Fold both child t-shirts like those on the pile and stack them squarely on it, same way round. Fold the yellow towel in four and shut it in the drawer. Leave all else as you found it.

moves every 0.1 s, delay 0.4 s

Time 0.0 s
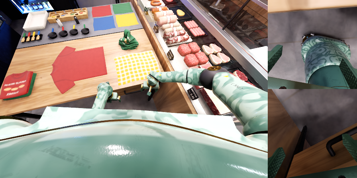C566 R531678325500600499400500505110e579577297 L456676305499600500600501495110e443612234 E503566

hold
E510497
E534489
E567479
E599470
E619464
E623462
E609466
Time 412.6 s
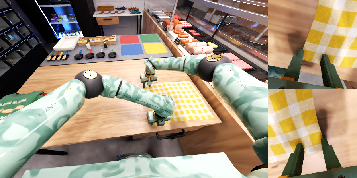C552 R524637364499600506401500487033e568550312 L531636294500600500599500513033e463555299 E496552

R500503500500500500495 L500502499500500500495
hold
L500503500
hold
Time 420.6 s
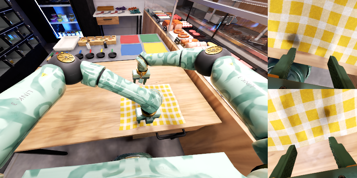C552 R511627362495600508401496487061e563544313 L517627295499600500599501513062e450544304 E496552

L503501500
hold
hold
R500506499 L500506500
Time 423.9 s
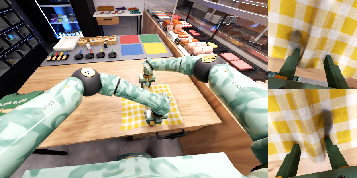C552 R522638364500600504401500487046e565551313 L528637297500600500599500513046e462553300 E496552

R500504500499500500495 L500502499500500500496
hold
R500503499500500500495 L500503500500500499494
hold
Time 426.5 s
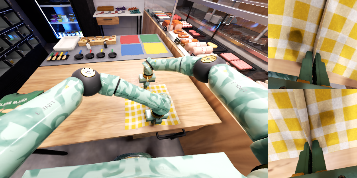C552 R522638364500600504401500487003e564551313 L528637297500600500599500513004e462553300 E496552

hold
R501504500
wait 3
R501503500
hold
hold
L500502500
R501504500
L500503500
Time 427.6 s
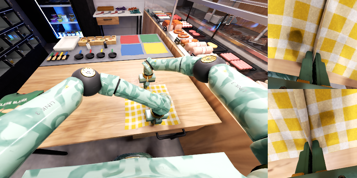C552 R522638364500600504401500487003e564551313 L528637297500600500599500513004e462553300 E496552

hold
R501503500
hold
hold
R501504500
hold
hold
R501503500
hold
hold
R501504500
L500502500
hold
R501503500 L500503500
hold
hold
hold
R501504500
hold
hold
hold
R501503500
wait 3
R501504500
hold
hold
R501503500
hold
hold
R501501500 L500500500
R501497499 L500496500
R501492499 L500492500500500500495
R500488499 L500488499
R500487500 L500487499
R500487500 L500487499
R500487500 L500487500
R500487499500499500500 L500488500
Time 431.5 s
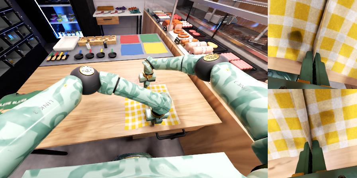C552 R522636363500600504401500487003e565549312 L528634297500600500599500513003e461552300 E496552

R500489499 L500490499
R500493500 L500493499
R500497500 L500496500
hold
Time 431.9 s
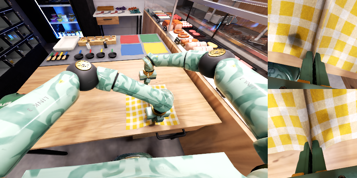C552 R522630363500600504401500487003e567545313 L528629297500600500599500513003e461548301 E496552

hold
hold
R499493499 L500494499
R499486499 L500487499
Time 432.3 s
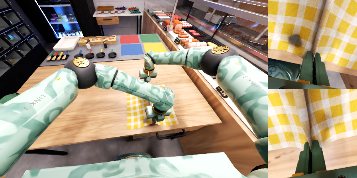C552 R522628363500600504401500487003e568543313 L528626297500600500599500513003e460546301 E496552

R499479500501500501500 L499480500
R499474500 L498475500
R498471500 L498472500499500501500
R496472500501500500500 L497472500
R496472500 L497472501
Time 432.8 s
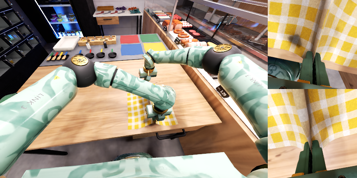C552 R522625363500600504401500487003e568541313 L528623297500600500599500513003e460544301 E496552

R495472501501500500500 L496473501
R493472501502500501500 L494473501500500500500
R492473501502500501500 L493473502500500499500
R489474502502500500500 L490475503500499498500
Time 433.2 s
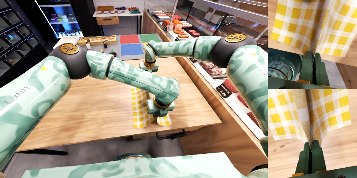C552 R521613363499600505401500487003e570534313 L527612297500600500599500513003e458535302 E496552

R485475503503500500500 L487476503500500498500
R482477503503500500500 L484478504500500498500
R482480504502500500500 L484479505
R484484503502500501500 L486484504500500499500
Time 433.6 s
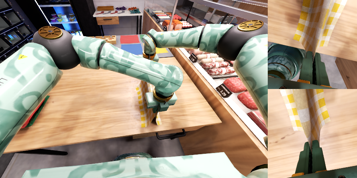C552 R518601364498600508401499487003e570527312 L525600298501600500599499513003e454527302 E496552

R489489502 L490490502
R495495501501500500500 L495495501
hold
hold
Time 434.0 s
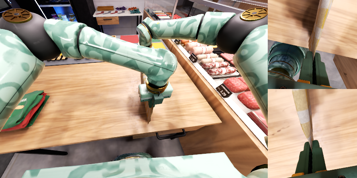C552 R511591366498599512401500487003e565522312 L518590300504600500599496514003e445520302 E496552

hold
hold
hold
hold
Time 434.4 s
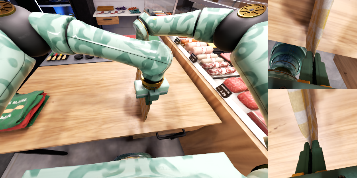C552 R508588367498599513401500487003e562521312 L515587300504600500599496513003e442519302 E496552

hold
hold
hold
hold
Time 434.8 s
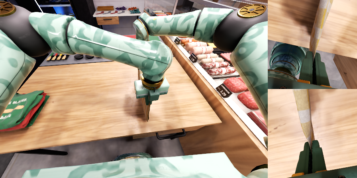C552 R508588367498599513401500487003e562521312 L515587300504600500599496513003e442519302 E496552

hold
R499499500
hold
hold
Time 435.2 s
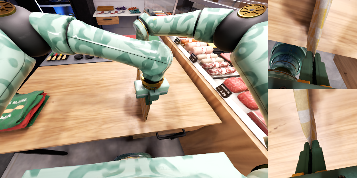C552 R508588367498599513401500487003e562521312 L515587300504600500599496513003e442519302 E496552

hold
hold
hold
hold
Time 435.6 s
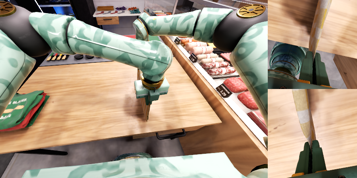C552 R508588367498599513401500487003e562521312 L515587300504600500599496513003e442519302 E496552

hold
hold
hold
hold
